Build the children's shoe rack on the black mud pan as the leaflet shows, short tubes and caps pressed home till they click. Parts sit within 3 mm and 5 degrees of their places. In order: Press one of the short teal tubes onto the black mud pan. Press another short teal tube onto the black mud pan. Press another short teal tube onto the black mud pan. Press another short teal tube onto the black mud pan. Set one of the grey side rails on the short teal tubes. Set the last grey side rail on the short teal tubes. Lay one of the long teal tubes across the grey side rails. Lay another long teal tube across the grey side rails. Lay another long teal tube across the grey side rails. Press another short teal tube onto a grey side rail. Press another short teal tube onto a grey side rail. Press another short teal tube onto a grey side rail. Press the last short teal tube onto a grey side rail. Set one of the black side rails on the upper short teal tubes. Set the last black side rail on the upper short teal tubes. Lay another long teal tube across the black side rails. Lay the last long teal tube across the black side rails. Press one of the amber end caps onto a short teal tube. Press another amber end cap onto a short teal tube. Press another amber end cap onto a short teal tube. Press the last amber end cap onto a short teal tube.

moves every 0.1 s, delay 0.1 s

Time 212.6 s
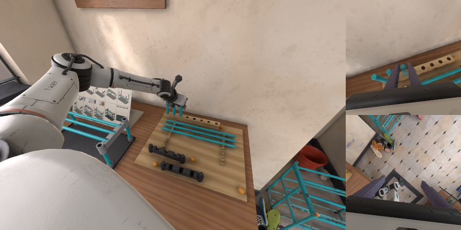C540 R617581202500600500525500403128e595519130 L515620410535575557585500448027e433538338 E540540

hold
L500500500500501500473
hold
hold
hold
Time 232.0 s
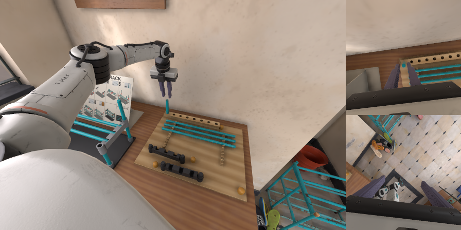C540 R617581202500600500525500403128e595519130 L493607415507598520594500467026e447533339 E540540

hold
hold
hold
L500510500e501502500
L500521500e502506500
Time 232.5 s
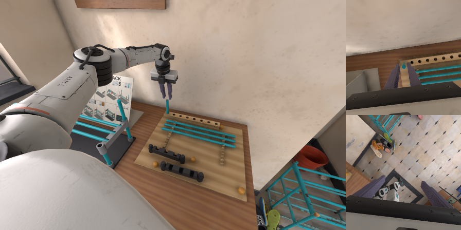C540 R617581202500600500525500403128e595519130 L494609416507598520594500466026e448535340 E540540

L500524500e503510501
L500521500e503510501
L500516500e503507501
L500513500
L500511500
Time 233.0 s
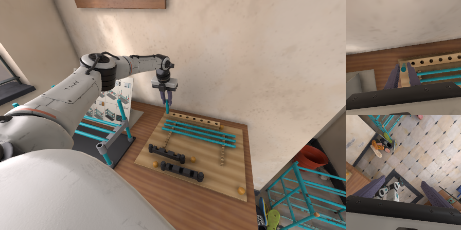C540 R617581202500600500525500403128e595519130 L494620416507598520594500466026e450539340 E540540

L500509500
L500504500
hold
L500500500500500500473
hold
hold
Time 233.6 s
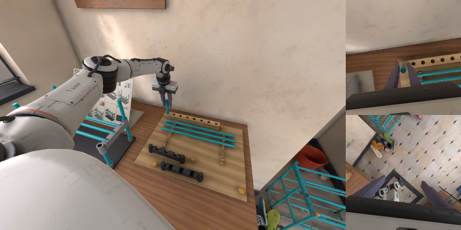C540 R617581202500600500525500403128e595519130 L494623416507598520594500466026e450541340 E540540

hold
L500498500
L500490500
L500480500
L499473498500501500500
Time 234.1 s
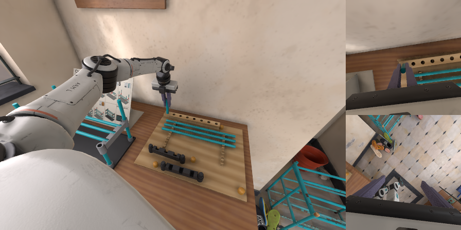C540 R617581202500600500525500403128e595519130 L494621415507598520594500466015e450540340 E540540

L498471494499502500500
L494472484499504500500
L489474473500507500500e459481493
L484478462500510500500e449485488
L482483455499511500500e448492484
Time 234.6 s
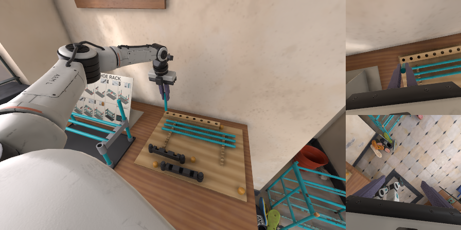C540 R617581202500600500525500403128e595519130 L491606409508598520592500460015e437532338 E540540

L480487454499511500500e451498482
L479488454498511500500
L477489454498511500500
L475489455499511500500
L474488456499512501500
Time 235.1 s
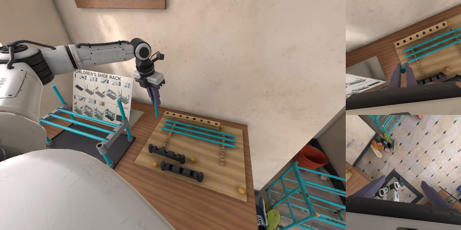C540 R617581202500600500525500403128e595519130 L480598385513598518582500442015e411531328 E540540

L473488457498512501500
L471488458498511500500
L469489459499511500500
L468489460499512501500e475525468
L467489461499512501500
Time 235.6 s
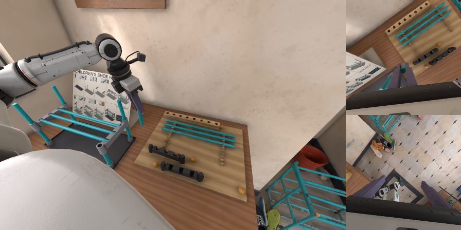C540 R617581202500600500525500403128e595519130 L464591362516598515567500426015e391541312 E540540

L467488462499511501500
L465488463499511501500
L465489465498511500500e485513464
L466490468498510500500e484503461
L469492472499509501500e487496464
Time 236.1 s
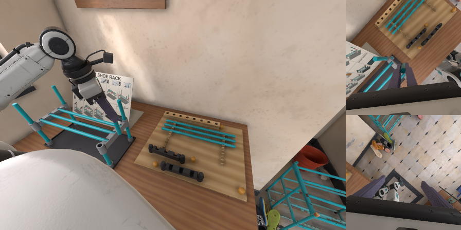C540 R617581202500600500525500403128e595519130 L446584342519598512551500414015e381554293 E540540

L473494477499508501500e489494467
L480497482499507501500e492493473
L485501487499505500500e494493476
L492502493e497495486
hold
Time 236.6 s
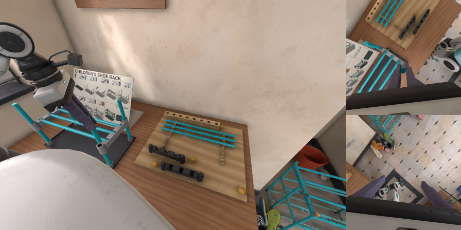C540 R617581202500600500525500403128e595519130 L433582330520598508538500408015e375552275 E540540

L500500500500500501500
hold
hold
L501505501501500499500
L501509502e497497489
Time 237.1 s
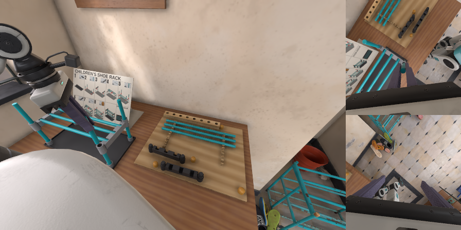C540 R617581202500600500525500403128e595519130 L432582329519598508538500407015e375551274 E540540

L500511501e498493490
L499511500e498496491
L500511500e499497493
L500510500e499500494
L500510500
